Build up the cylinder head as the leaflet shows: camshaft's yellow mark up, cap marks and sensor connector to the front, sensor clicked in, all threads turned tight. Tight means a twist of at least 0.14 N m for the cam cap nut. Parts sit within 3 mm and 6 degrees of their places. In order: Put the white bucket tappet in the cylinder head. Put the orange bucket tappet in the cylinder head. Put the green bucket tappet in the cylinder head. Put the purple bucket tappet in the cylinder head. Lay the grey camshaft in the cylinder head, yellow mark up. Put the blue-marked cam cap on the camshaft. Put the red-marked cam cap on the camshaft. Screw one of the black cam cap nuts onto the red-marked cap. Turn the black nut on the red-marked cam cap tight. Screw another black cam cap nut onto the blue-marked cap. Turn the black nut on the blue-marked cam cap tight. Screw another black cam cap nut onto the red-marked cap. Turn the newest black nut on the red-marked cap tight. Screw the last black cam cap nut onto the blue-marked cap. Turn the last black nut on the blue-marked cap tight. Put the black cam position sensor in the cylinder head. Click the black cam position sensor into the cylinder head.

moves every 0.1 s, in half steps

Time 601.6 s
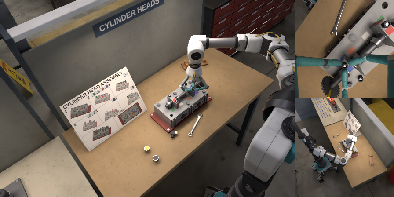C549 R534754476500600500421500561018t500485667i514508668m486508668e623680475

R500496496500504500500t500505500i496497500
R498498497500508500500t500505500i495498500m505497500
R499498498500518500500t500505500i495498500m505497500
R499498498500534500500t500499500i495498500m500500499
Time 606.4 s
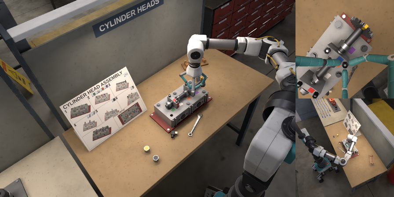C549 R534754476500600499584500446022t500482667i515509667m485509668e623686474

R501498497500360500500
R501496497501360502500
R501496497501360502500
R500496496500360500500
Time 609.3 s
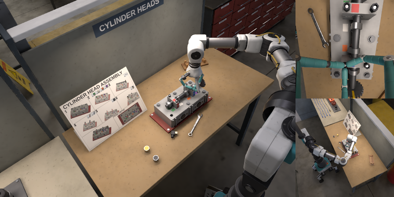C549 R534754476500600500491500600007t500493664i509506667m490505667e623681475

R501498497500644500500i479488484m522487484
R501498497500644500500i478487483m523487483
R501498497500646500500t500515492i477487483m524487483
R501498497500646500500t500515491i477487482m524487482e503504498
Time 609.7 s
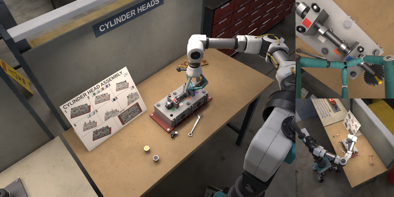C549 R534754476500600499570500571007t500493664i509506667m490505667e623683475

R500498496502646499500i476486481m525486481
R500498496502646499500t500516490i475486480
R500498496502644499500m526486480
R500498496500644500500
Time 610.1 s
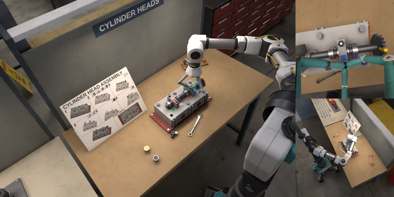C549 R534754476500600500600500491007t500493664i509506667m490505667e623684474

R502498495500644500500
R502498495500646500500
R500498496500646500500
R500498496500646500500t500516491i474486479m527486480
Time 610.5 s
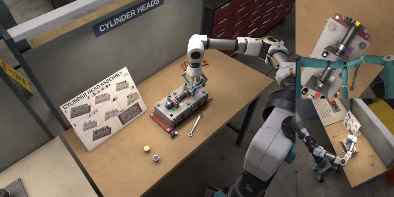C549 R534754476500600499557500418007t500493664i509506667m490505667e623686474

R500498496502644499500
R499498494502644499500
R499498494500642500500e503506498
R499498494500624500500
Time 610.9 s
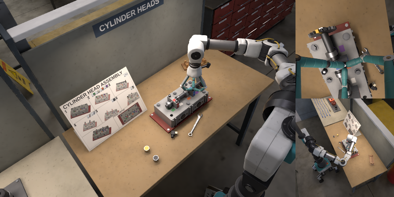C549 R534754476500600500474500403007t500493664i509505667m490505667e623688473

R500498496500602500500
R500498496500578500500
R500498496500562500500
R500498496500548500500t500515492i473486478m527487479
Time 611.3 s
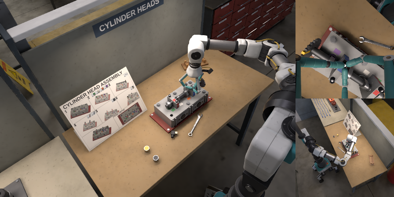C549 R534754476500600500429500430007t500493664i509505667m491506667e623689473

R500498496500536500500
R499498494500524500500
hold
hold
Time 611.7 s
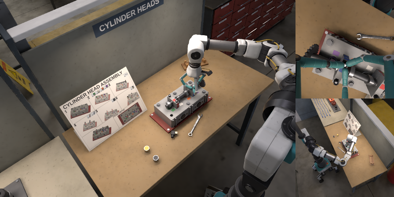C549 R534754476500600500418500443007t500492664i510505667m491506667e622690473

hold
Rt500515493i472488477
R499498494500498500500t500511495i478490484m521489485
R499498494501492502500t500504499i491496496m508496496
R499498494501486502500t500499500i500500501m500500501
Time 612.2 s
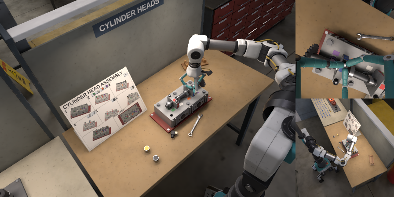C549 R534754476500600500419500441007t500492665i510505668m491506667e622690473

R500498496t500499500i501501500m499501500
R500498496500492500500t500498500i502501500m498501500
Rt500497500i503502500m498502500
Rt500494501i504503500m496503500
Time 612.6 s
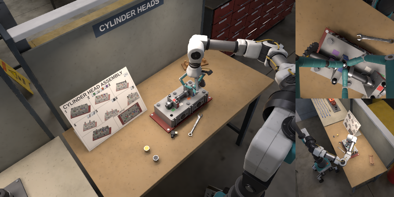C549 R534754475500600500422499437013t500489665i513506668m489508668e623690473

Rt500493502m496502500
Rt500495502
hold
R502498499
hold
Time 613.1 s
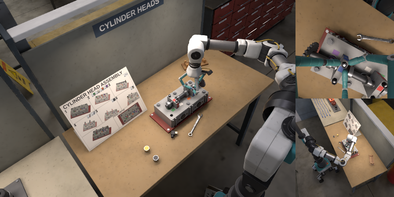C549 R534754476500600500422499437022t500483667i515508668m485509668e623690473

hold
hold
R501484497t500497501i503502500m497501500
R502466495t500491501i508505500m492504500
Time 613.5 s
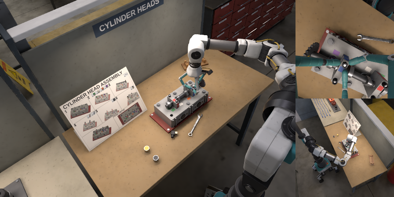C549 R534753476500600500422499437026t500480668i517509668m483510668e623689473

R501434486t500487503i512507503m488506503
R501406474t500484518i514508518m486508518
R498378455t500488529i509505528m491506528e485458513
R493368444502494499500e479432519
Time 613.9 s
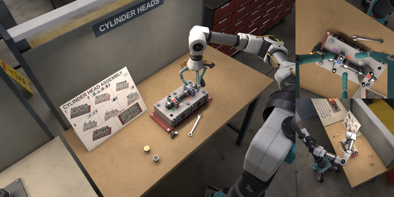C549 R534736471499600500422499437065t500461693i534519692m466520692e622685474

R489392444500466500500t500496511i505503512m495503512e482432517
R485428453501434502500t500496504e481450511
R485462462499408503500i503502502e491478505
R484478468499394503500t500499500e488490502
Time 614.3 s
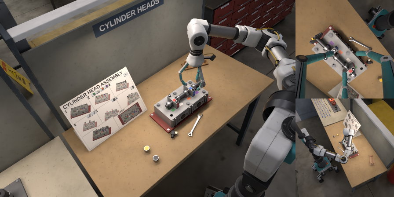C549 R532724463498600500453499412074t500457700i538522699m462522699e617676477

R480484470498388504500
R478488469498386505500
R475494468498386505500
R474496466498386504500
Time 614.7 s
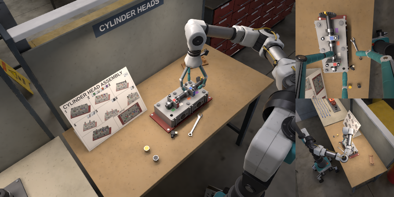C549 R528723458496600497519498402074t500457699i538522699m462522699e614675477

R474498466495386503500e476488502
R472498467495386503500e474482503
R472498467495386503500e469486502
R472498467497386502500e462488501
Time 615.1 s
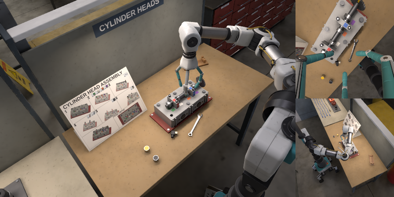C549 R523723453499600492578496437074t500457699i538522699m462522699e608673477

R471498466496386500500e457478501
R471498466496386500500e453476499
R471496466495386498500e453466499
R471496466495386498500e447470496
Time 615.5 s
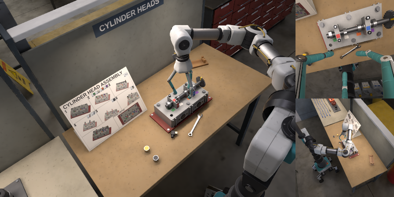C549 R518723447506599490600494501074t500457699i538522699m462522699e599669477

R471498466496386498500e444458495
R470498464498386497500e439462491
R470498464498386497500e444454490
R471496461498386497500e445458488
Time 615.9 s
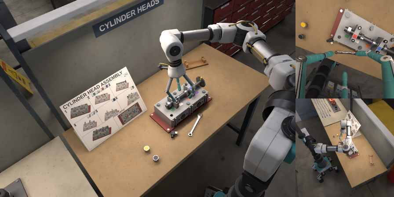C549 R514723442513599495576493565074t500457699i538522699m462522699e588662476

R474498462500388496500e446454487
R474496462500388496500e449460483
R474498462502386495500
R476500461502386495500
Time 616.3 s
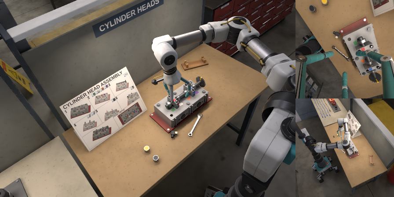C549 R509723436516598506517491598074t500457699i538522699m462522699e577655473

R475498464502386496500
R477498463502386496500
R479500463504386495500
R480506465505386497500
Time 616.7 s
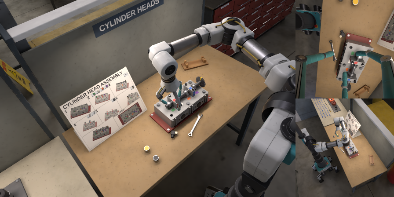C549 R505723431510598518451490586074t500457699i538522699m462522699e570653469

R484514468505386497500
R486522471504388500500e503500501
R487536473504396500500e510508506
R485556474503412501500e507518505
